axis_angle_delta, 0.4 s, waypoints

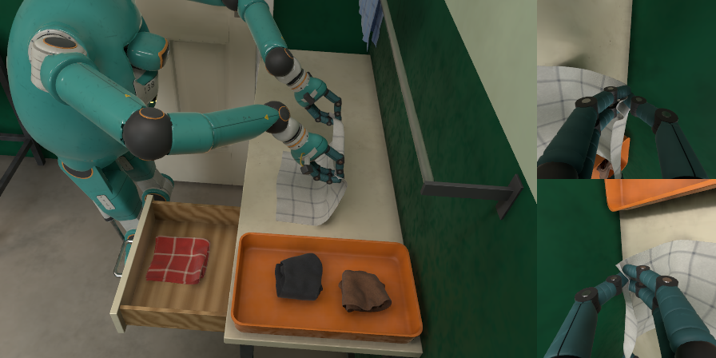R 663 -248 950, 71 2 -71, -71 -2 -71, 0, tips 0 -4 146, 12 3 146, -12 2 147. L 663 -29 956, 72 2 -69, 69 2 72, 0, tips 0 3 146, 12 -2 146, -12 -4 148. Base. Camera 524 -1055 1760, -3 69 -72, 100 8 4

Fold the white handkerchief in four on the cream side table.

right position: 0.8 0.0 -1.0; rotation: -0.24 -0.97 0.06 0.1; thumb: 0.0 2.4 -1.4; index: 0.0 -1.6 -0.8; middle: 0.0 -1.8 -1.0
left position: 0.8 0.0 -0.9; rotation: -0.38 -0.70 -0.60 0.2; thumb: 0.0 -2.4 -1.5; index: 0.0 1.5 -0.8; middle: 0.0 2.0 -1.1
base: 0.0 0.0 0.0
